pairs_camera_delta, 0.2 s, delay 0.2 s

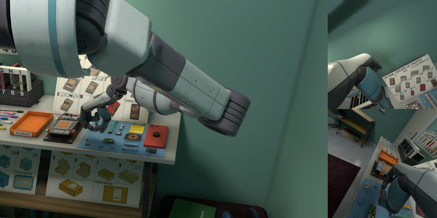R -267 81 1366, -7 90 43, -95 -19 24, 0, tips 24 46 133, 28 70 135, 9 54 82. L -356 -421 1312, -7 91 42, -2 42 -91, 119, tips 22 14 152, 30 -130 154, 6 -130 154. Camera 707, 7 -90 -42

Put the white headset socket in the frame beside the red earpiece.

R: position x=-43 y=-40 z=+54 rotation rx=+0.2 ry=-2.4 rz=-1.0 grip=+1 thumb thumb_x=+1 thumb_y=+4 thumb_z=-2 index index_x=+1 index_y=-4 index_z=-2 middle middle_x=+0 middle_y=+0 middle_z=-1 | L: position x=-1 y=+0 z=+1
